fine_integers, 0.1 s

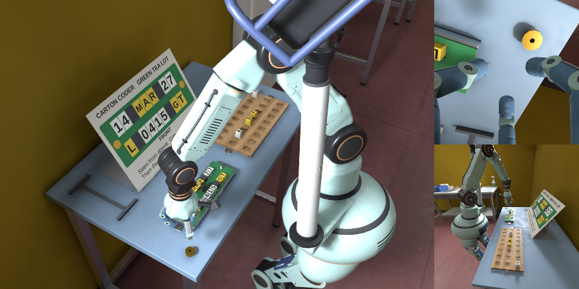R 175 397 86, 1 -1 -100, -3 100 -1, 44, tips 0 -30 146, 27 15 147, -26 15 146. Base. Camera -329 809 1049, 48 -52 -71, -74 -68 0
17516,39746,8586,-504,31333,-157,4444,0,-2987,14626,2650,1488,14677,-2625,1533,14630,0,0,0

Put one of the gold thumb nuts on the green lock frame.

14662,41227,7986,-3926,31196,61,4448,0,-2975,14623,2660,1557,14616,-2704,1561,14593,3,2,-1
